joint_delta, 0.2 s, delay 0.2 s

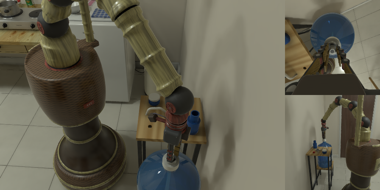R joints -4 39 20 74 0 47 -20, 718 51 115, -1 0 -100, 41 -91 0, 24. Torso joints 248. Base. Camera 1001 -329 853, -55 48 -69, 66 75 -1

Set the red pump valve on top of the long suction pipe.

R500501499499499502501505 B500500500
